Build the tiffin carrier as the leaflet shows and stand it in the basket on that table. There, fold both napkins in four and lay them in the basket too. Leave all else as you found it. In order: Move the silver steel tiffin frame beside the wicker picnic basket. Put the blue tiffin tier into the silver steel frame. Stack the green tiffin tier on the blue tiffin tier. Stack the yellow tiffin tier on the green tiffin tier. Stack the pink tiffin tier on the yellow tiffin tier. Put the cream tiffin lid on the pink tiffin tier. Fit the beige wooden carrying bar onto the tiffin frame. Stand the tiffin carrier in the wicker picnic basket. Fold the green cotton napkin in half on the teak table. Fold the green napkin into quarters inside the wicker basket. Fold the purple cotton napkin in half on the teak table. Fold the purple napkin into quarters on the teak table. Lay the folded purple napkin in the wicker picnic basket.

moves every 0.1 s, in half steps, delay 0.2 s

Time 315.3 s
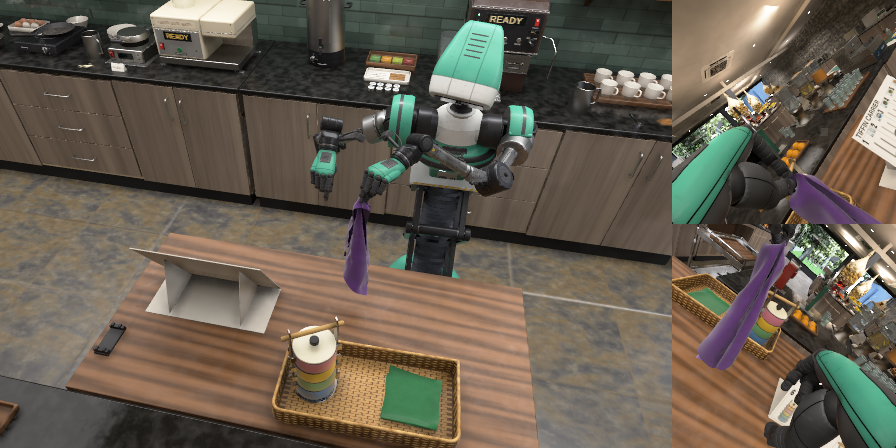C544 R495751552497598483481483403026t515518624i515575625m507543574r490540566l478539559e491764646 L519720507461587468567550555000t514459625i516446626m506455563r490457556l478458551e625735551

hold
hold
hold
hold
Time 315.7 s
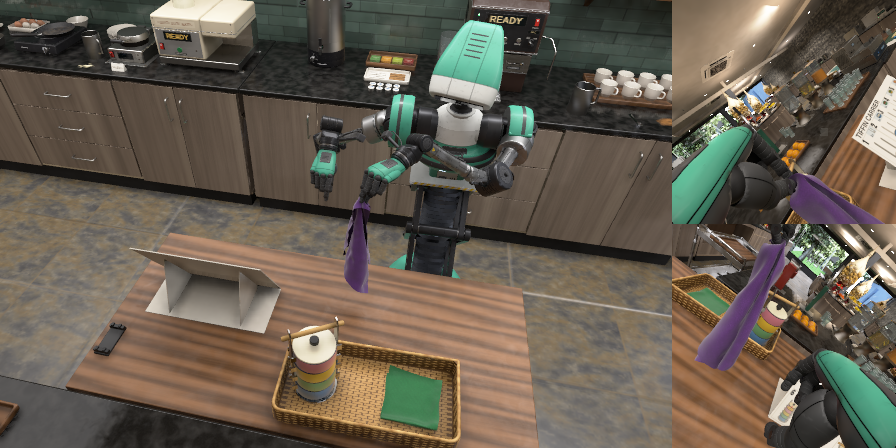C544 R495751552497598483481483403026t515518624i515575625m507543574r490540566l478539559e491764646 L519720507461587468567550555000t514459625i516446626m506455563r490457556l478458551e625735551

hold
hold
hold
hold
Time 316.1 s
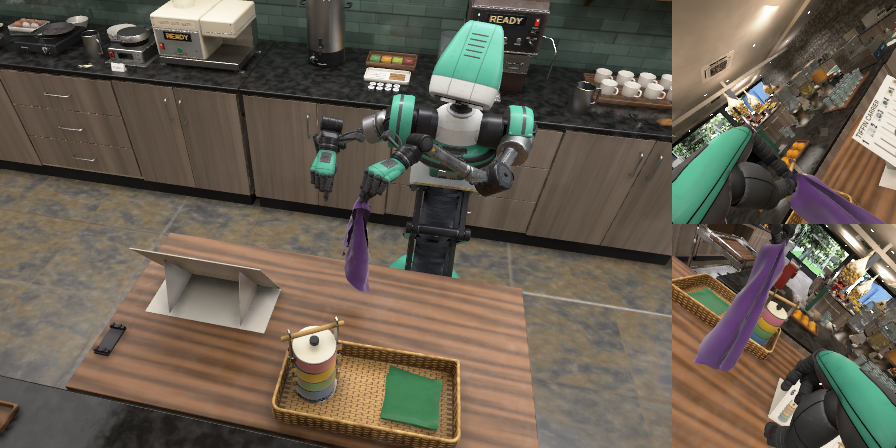C544 R495751552497598483481483403026t515518624i515575625m507543574r490540566l478539559e491764646 L519720507461587468567550555000t514459625i516446626m506455563r490457556l478458551e625735551

hold
hold
hold
hold
